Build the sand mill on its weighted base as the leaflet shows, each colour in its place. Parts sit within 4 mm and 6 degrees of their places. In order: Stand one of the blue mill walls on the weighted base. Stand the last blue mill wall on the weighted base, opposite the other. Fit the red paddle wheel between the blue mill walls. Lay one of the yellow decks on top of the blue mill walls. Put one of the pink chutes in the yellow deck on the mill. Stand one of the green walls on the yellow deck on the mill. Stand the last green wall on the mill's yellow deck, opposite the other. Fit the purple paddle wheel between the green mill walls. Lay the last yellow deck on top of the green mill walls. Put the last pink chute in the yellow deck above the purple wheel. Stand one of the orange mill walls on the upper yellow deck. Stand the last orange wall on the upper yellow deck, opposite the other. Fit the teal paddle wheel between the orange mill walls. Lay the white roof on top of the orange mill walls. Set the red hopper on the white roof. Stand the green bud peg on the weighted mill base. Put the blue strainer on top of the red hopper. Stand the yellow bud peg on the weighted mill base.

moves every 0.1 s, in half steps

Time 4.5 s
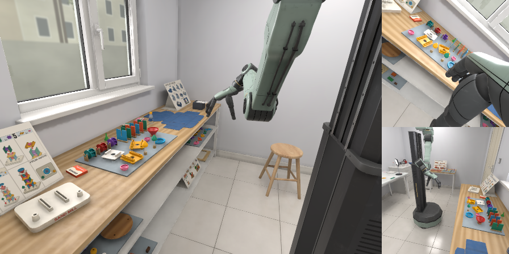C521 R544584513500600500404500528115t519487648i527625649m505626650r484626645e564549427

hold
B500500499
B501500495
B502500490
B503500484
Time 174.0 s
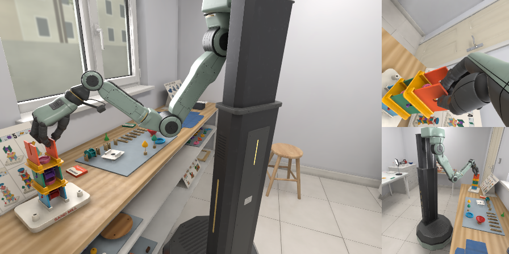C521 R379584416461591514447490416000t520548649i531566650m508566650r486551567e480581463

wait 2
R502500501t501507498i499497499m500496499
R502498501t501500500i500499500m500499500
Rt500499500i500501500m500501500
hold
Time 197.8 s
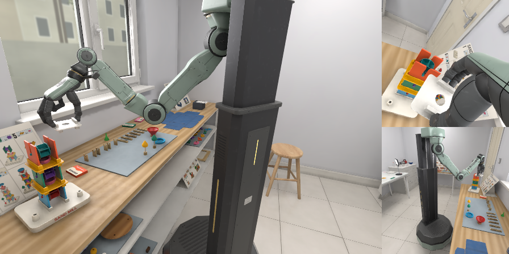C521 R380571437500600501431501428070t520512649i530600650m508602650r486552567e463571473

R479472402497472501500
R479478402498476499500
R481486407499482502500
R484498421499490502500
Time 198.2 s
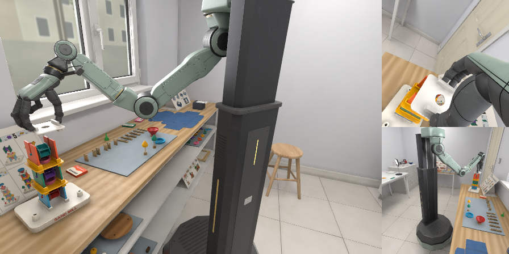C521 R376568416500600501444501417070t520512649i530600650m508602650r486552567e456561463

R488510446497496501500
R494520475
R499518495499500502500
R500510500
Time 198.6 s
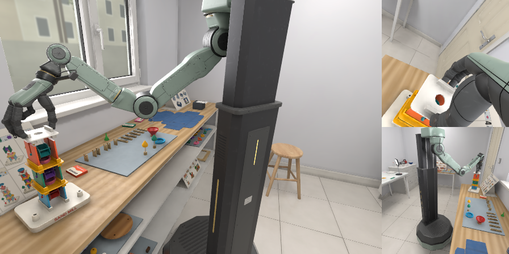C521 R375571410500600500445501416070t520512649i530600650m508602650r486552567e456560460

hold
hold
hold
R499506502499500502500
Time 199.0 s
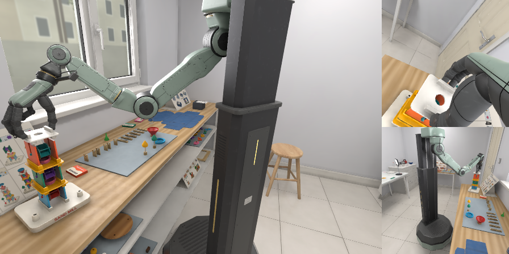C521 R375571410500600500445500416070t520512649i530600650m508602650r486552567e456560460

R499512502
R500514500
R500512500
R500516500
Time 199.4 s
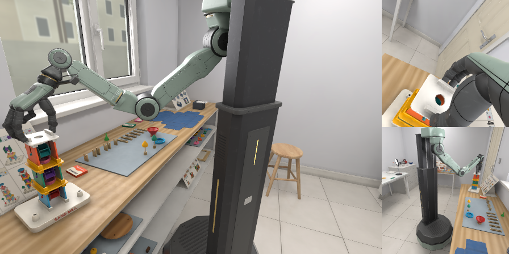C521 R374574410499600500445499416070t520512649i530600650m508602650r486552567e457562460

R502520501
R502514501
hold
hold
hold
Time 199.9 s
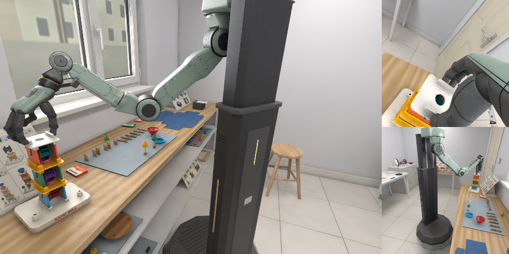C521 R374577410499600500445499416070t520512649i530600650m508602650r486552567e458563461

Rt500506500i500497500m500496500
R500500500t500500501i500499500m500499500
Rt500499500i500501500m500501500
R500500500i500501500
Rt500500499i500501500m500502500
R500496500t500499500i500501500m500502500
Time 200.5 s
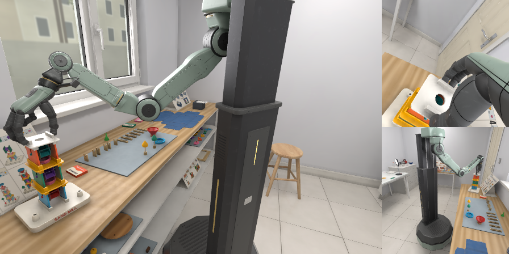C521 R374576410499600500445500416073t520510649i531602650m508603650r486552567e458563461

R500482500t500494500i500506500m500505500r500500501
R501466503t500491500i500509500m500508500r500498505
R501460510t500491500i500510500m500509500r500497508
R503460523499500502500i500506500m500505500r500497508
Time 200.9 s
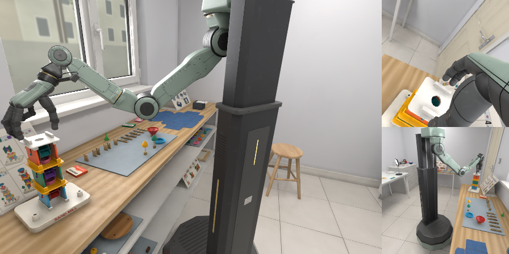C521 R375571411499600500445499416089t519502649i531610650m508611650r487549572e456560460

R510470553498502503500i500502500r500499506
R515486584496504507500r500500504
R521500601495506509500r500500503
R524508608495508509500
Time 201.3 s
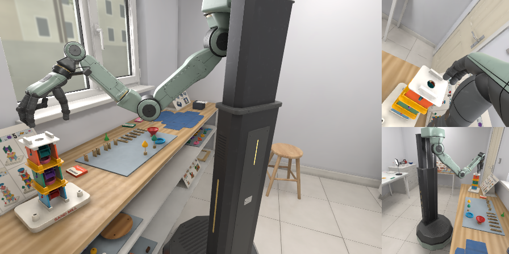C521 R377567427494600497443494418094t519499649i531613650m508613650r487548579e459566469

R524512608496508507500
R525516606499506506500
R527518607500506504500
R528520605501506503500
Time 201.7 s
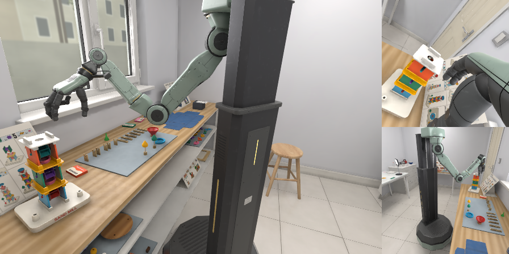C521 R383570451487599495439488422094t519499649i531613650m508613650r487548580e467575482

R530520606502506501500
R531522605502506501500
R531522605502506501500
R532522603502506501500
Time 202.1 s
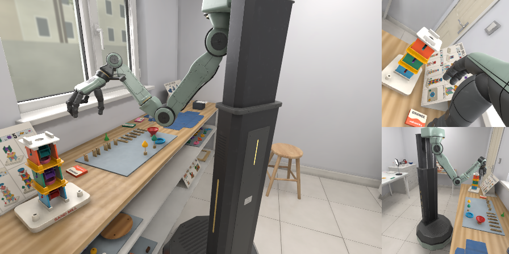C521 R389574474485599496436487424094t519499649i531613650m508613650r487548580e475580492

R532524603502506501500
R532524603503508499500
R533524601503508499500
R534524599504506500500
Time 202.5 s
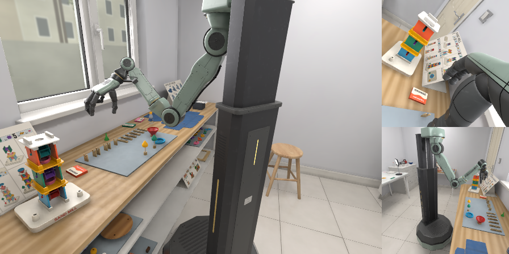C521 R397579496484599498432487428094t519499649i531613650m508613650r487548580e483583501

R537524599505506499500
R537524599504506498500
R537526599504506498500
R537528599504506498500
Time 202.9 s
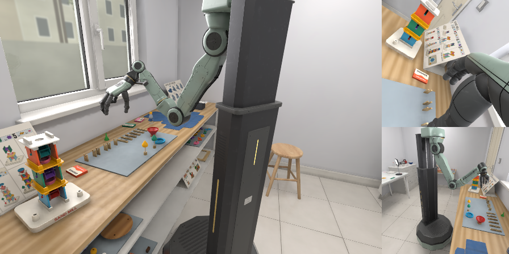C521 R405585518484599501429489431094t519499649i531613650m508613650r487548580e489585508

R538528597504506498500
R539528595505506499500
R540528596505506499500
R540530596504506498500
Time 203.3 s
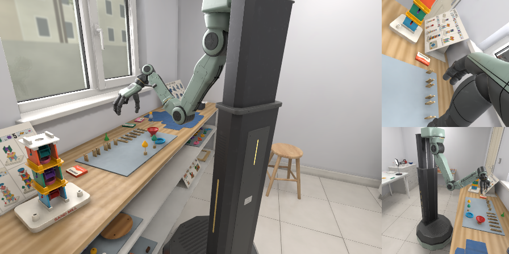C521 R414591540485599504426491433094t519499649i531613650m508613650r487548580e495585515

R539532595505506496500
R540534594507506497500
R542534593507506497500
R543536591505504496500
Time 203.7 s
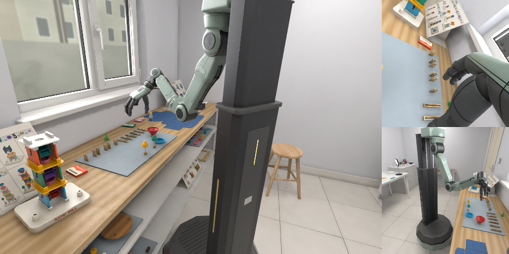C521 R423599561487599507423494436094t519499649i531613650m508613650r487548580e499583522

R543542588503504495500
R541548587503504495500
R541554583502500492500
R539560575499496490500
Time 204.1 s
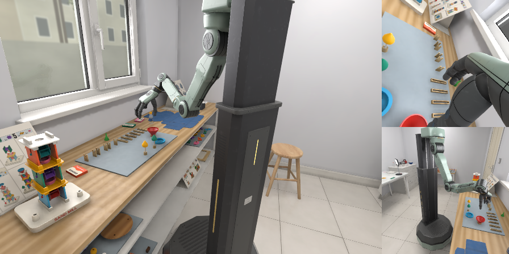C521 R433609581491599508422498437094t519499649i531613650m508613650r487548580e502580531

R529564557494492490500
R519564539492490490500
R511558525492492490500
R506550513495494492500
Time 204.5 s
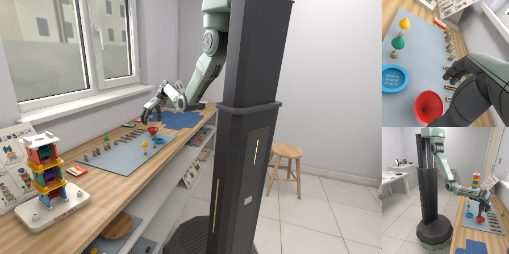C521 R438623590498600501426499433094t519499649i531613650m508613650r487548580e500574539

R502536504
R501516498
R500502500500500500500
hold
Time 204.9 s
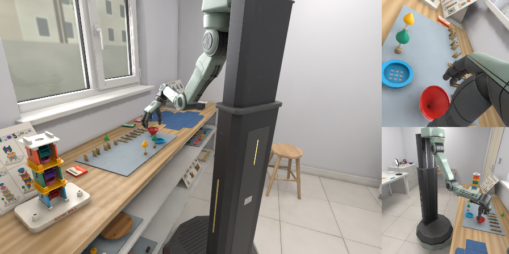C521 R438628590500600500427500431094t519499649i531613650m508613650r487548580e499573541

R500500500
R498504499
R498514499
R498522499
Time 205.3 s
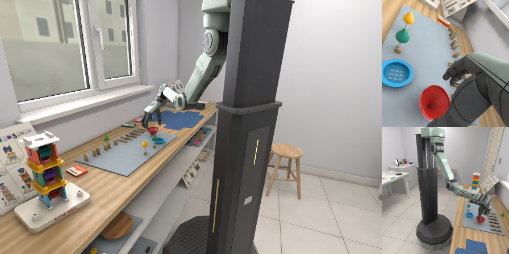C521 R438630590500600500427500432094t519499649i531613650m508613650r487548580e499573541

R498526499
R499526502
R500524500
R500518500
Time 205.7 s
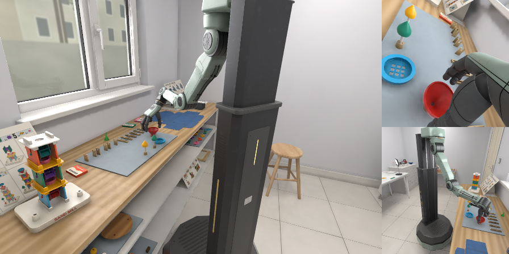C521 R438635590500600499427500431094t519499649i531613650m508613650r487548580e499573541

hold
hold
Rt500501500m500499500
Rt500505500i500496500m500496500
Rm500495500
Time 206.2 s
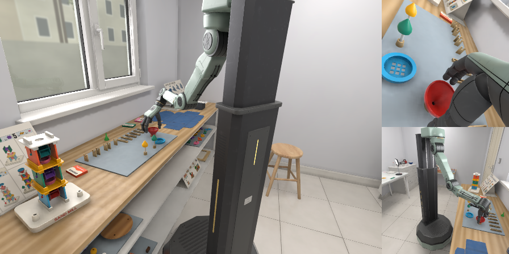C521 R438636590500600500427500431092t520500649i531612650m508612650r487548580e499573541

Rt500505500i500496500m500495500
Rt500505500i500496500m500495500
Rt500505500i500496500m500495500
Rt500505500i500496500m500495500
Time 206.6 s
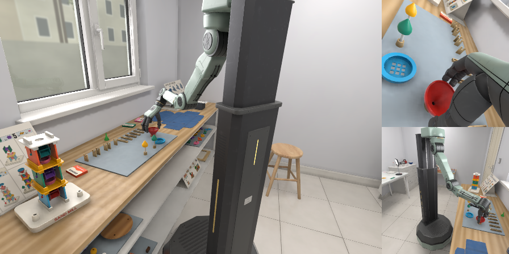C521 R438636590500600500427500432079t520507649i531606650m508605650r487548580e499573541

Rt500505500i500496500m500495500
Rt500505500i500495500m500495500
Rt500499500i500495500m501500500
Rt500501500i500500499m500499500
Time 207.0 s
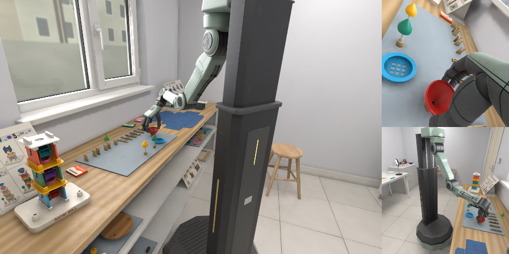C521 R438636590500600500427500431074t520508649i531602650m508602650r487548580e499573541

Rt500506500i500499500m500498499r500500498
Rt500510500m500496499r500500496
R500490500t500508500i500498500
R500478500t500508500i500496500m500495500r500500496
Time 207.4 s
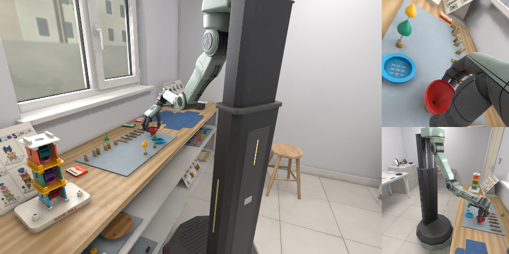C521 R438635590500600500427500431072t520510649i531603650m508602650r487548576e499573541

R499462497503502502500r500500497
R499450495507506504500r500500497
R493440484509508505500r500501497
R486434473509510508500
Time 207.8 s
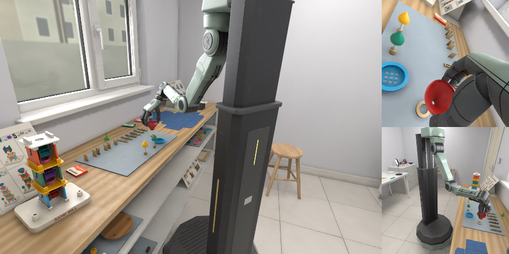C521 R437623588496600506424501435072t520510649i531602650m508601650r487549572e501576537

R481430461508510510500i499497500r500501497
R475428448504508509500
R468428437500504507500
R461430428499502506500r500502499
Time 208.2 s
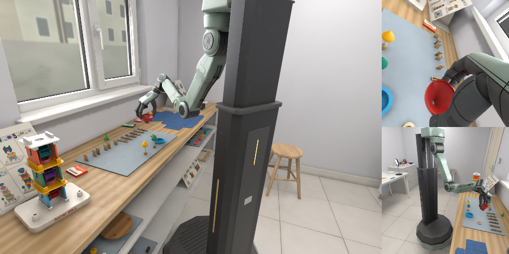C521 R430607577490599510421498439072t520510649i530602650m508601650r487550569e502582528

R460438423497502505500
R459442420496502507500
R460446415494500506500
R461450414495498504500
